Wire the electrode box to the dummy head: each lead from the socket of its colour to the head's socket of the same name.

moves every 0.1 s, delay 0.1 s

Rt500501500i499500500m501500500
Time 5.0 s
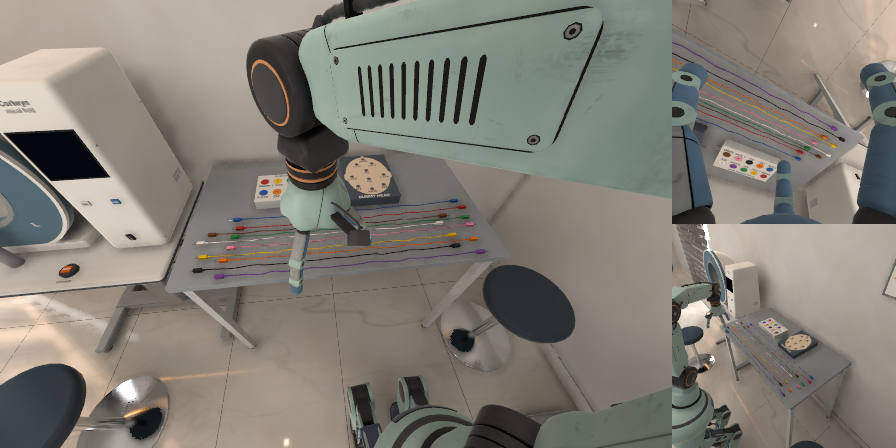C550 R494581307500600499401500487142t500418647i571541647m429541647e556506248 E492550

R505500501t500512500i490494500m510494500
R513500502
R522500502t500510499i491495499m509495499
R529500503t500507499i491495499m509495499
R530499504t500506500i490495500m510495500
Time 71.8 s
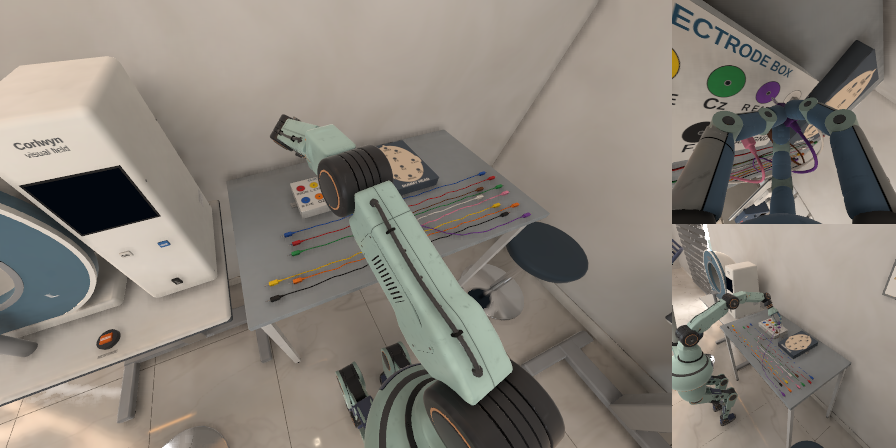C552 R500637418555577532567436537003t500494644i510503646m488503646e509566326 E478552

R500505500
R500505500
R500506500
R501506500
R501507500
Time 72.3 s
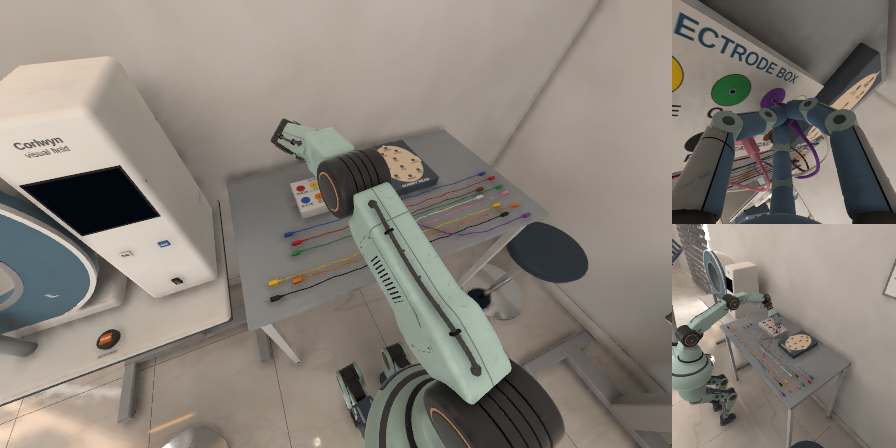C552 R500639418555577532567436537003t500495643i510503646m488504646e508568326 E478552

R500509500
R500510500
R501509500
Rt500506497
Rt500505498m520491487
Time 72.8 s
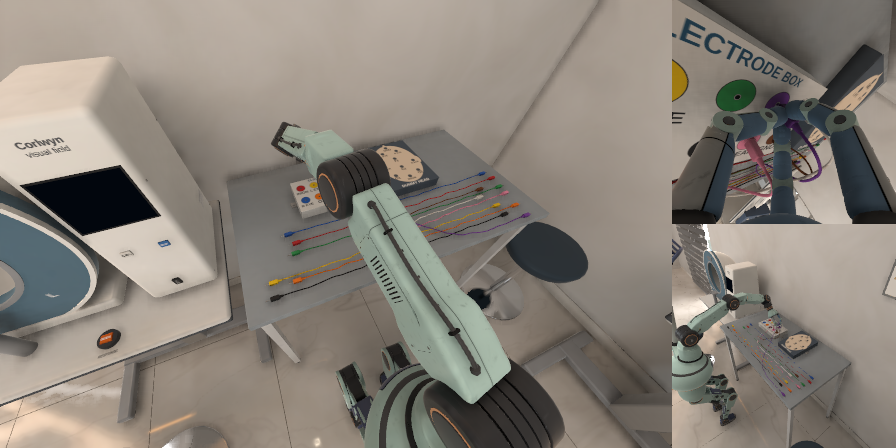C552 R500641418555577532567436537003t500496643i510504646m488504646e508568327 E478552

hold
hold
R501504501t500502499i489495495m511495495
R501500501t500500499i500499500m501500500
R501498500t500498500i502501500m498501500
R500496500t500496500i503502500m497502500
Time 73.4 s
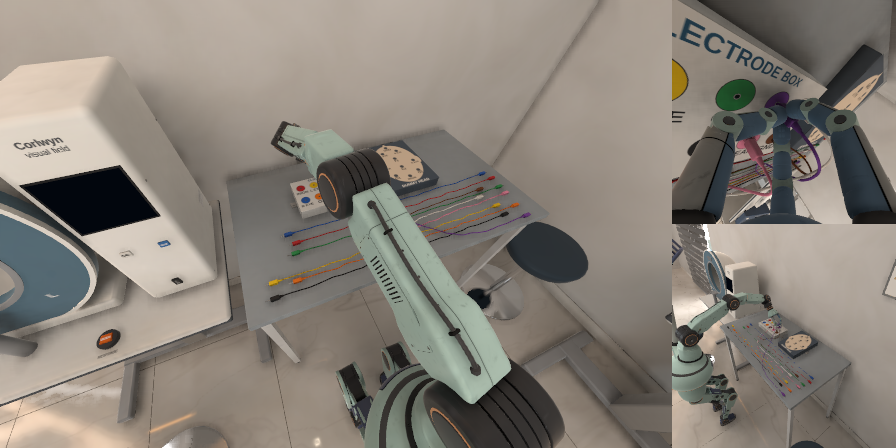C552 R500641418555577532567436537005t500494644i512505647m487505646e508568327 E478552

R499494499t500497500
R499493499
R499494499t500497501m501501500
R499494500t500495502i500501500m501501500
R499496500t500494502i500502500m501501500
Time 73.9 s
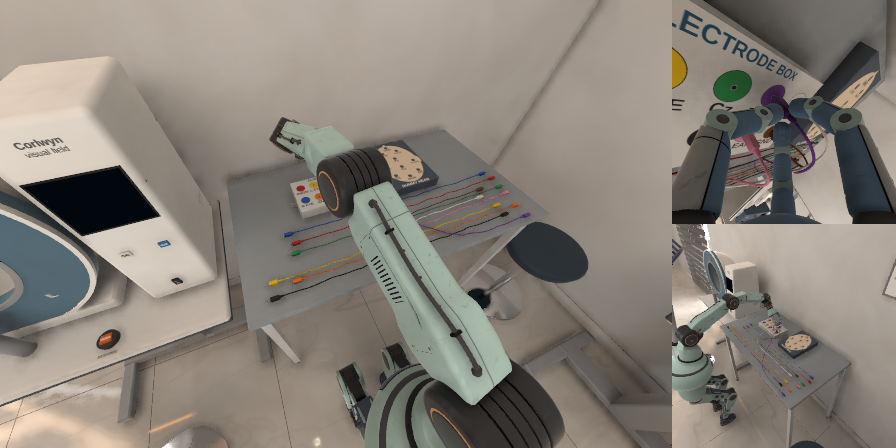C552 R500638418555577532567436537012t500490644i514506647m485507646e508567326 E478552

Rt500495502
Ri501501500m500501500
hold
Rt500504500i496498500m504499500
hold
Rt500504500i496498500m504498500
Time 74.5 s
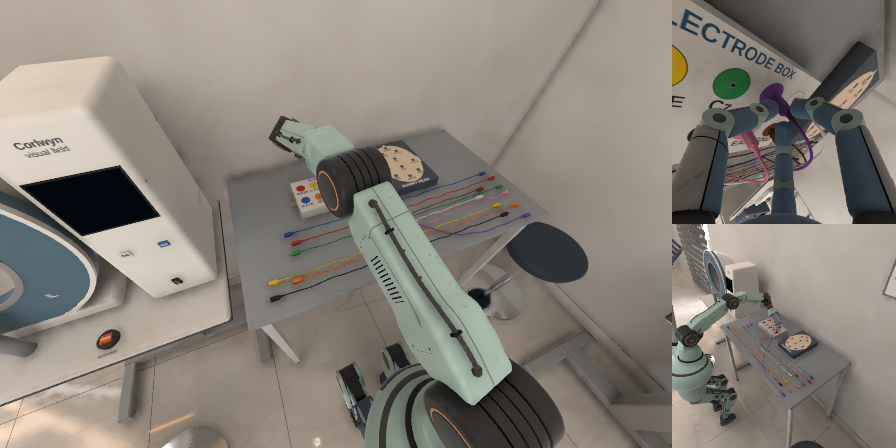C552 R499637418555577532567436537015t500485646i514508647m486508646e508566326 E478552

Rt500504500i495497500m504498500
Rt500504500m504498500
Rt500504500i495497500m504498500
Rt500504500i499499499m500499500
Ri498499499m501499499
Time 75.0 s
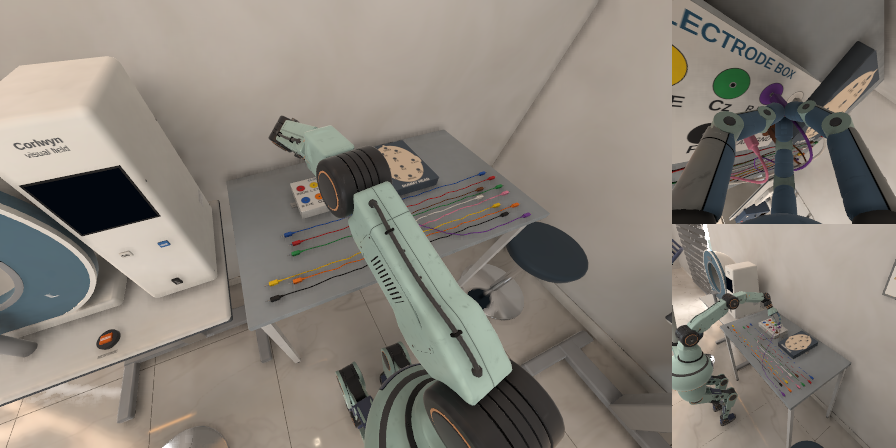C552 R499637418555577532567436537003t500492646i508505647m491505647e508566326 E478552

R500501500t500503498i493496496m506497497
R500502500t500504497i491495495m508495495
R500504500t500501498i494496497m505497497
R500506500t500504498i492495495m508496496
R500508500
R500510500m508495496
R501511500
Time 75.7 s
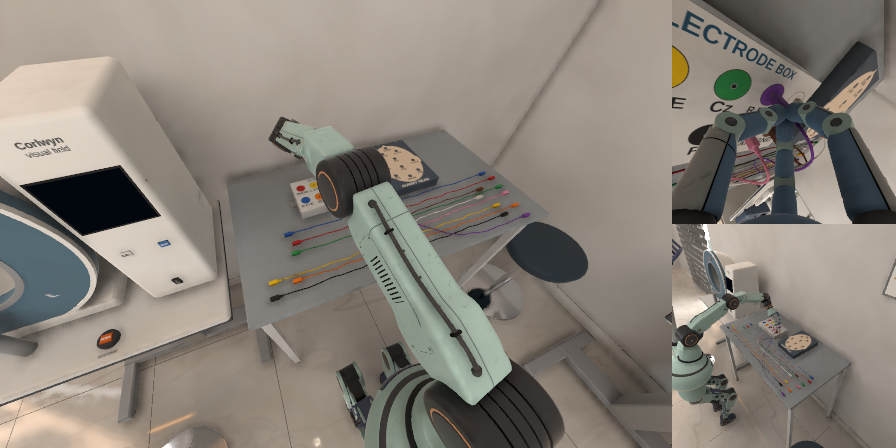C552 R499637418555577532567436537001t500494645i507506647m492506646e508567326 E478552

R501512500i491493495
R501513501
R501512501t500499500i494494497m505495497
R501513501t500499500
R502513501t500500499
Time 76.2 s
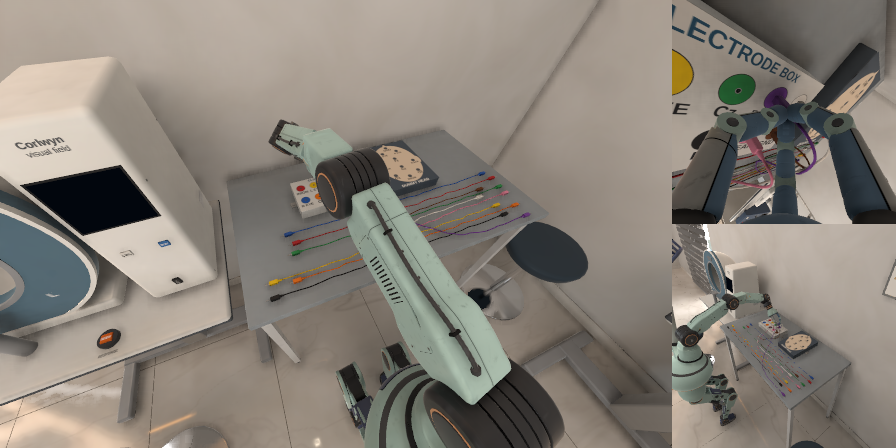C552 R499639418556576533567436537002t500495645i507507647m491508647e508568327 E478552

Rt500503499i491491495m508492496
hold
hold
R503508501
R503503501
R503498501t500499500i494493497m506494497
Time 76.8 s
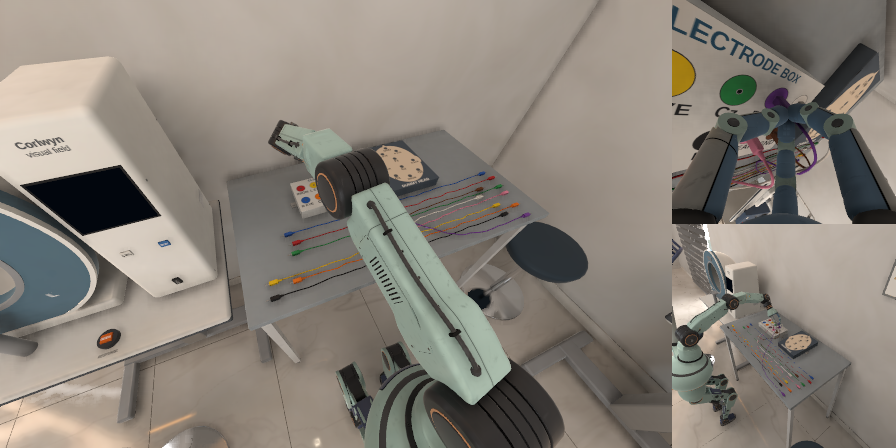C552 R499639418556576533567436537001t500496645i507507647m491508647e508567326 E478552

R502495501
R501495500
Rt500504498i491495495m508496496
Rt500505497i491495494m508495495
Rt500506497i490494493m509495494
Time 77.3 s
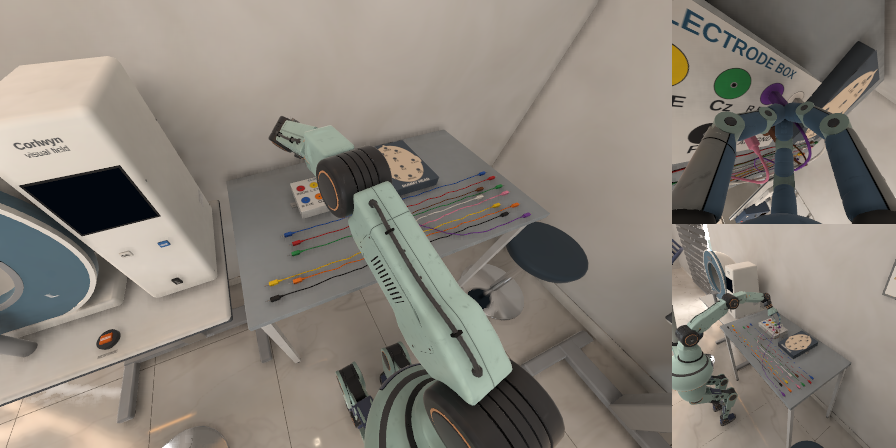C552 R499637417555577532567436537000t500494645i506504647m493504646e508566326 E478552

hold
Rt500501499i495497496m505497497
Rt500493500i504502498m496502499
Rt500487501i510506500m490506500
Ri511506501m490506501
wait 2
Ri501501500
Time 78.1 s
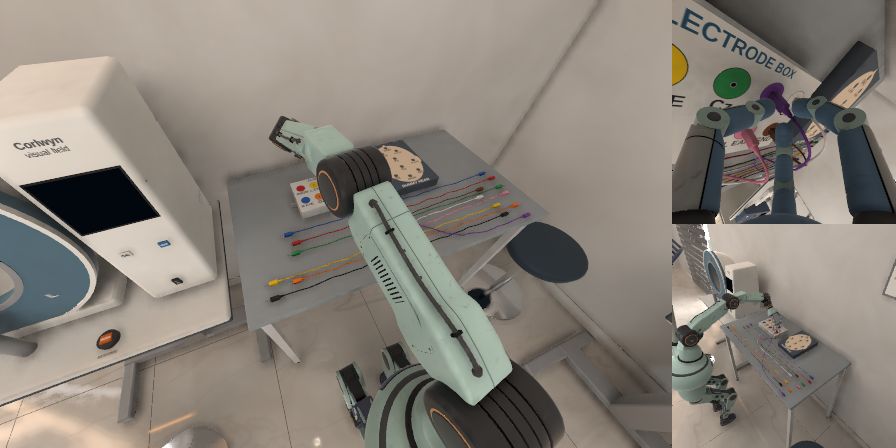C552 R500637417555577532567436537021t500481646i516509647m484509646e508566326 E478552

hold
R500499501
R500496500
R498494499
R496493497
R493492493
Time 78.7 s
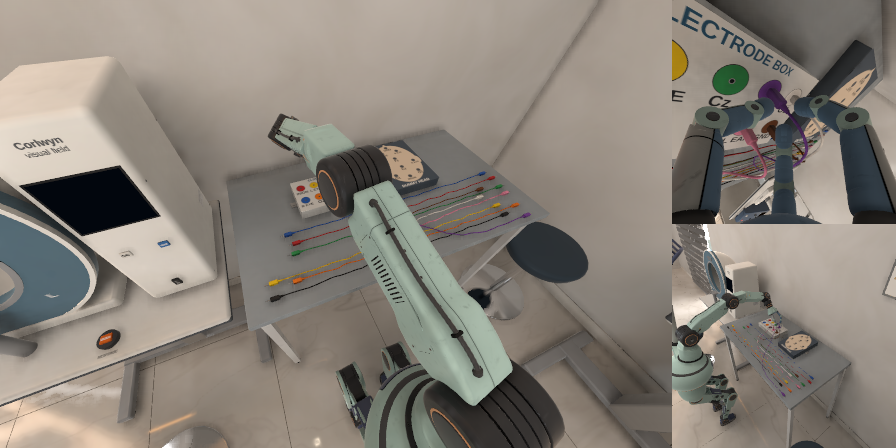C552 R499635417555577532567436537023t500481646i517510647m483510647e508566326 E478552

R490490488499500501500
R489490480497501505500
R488491473495501510500
R488493465494501513500
R489494460493501515500
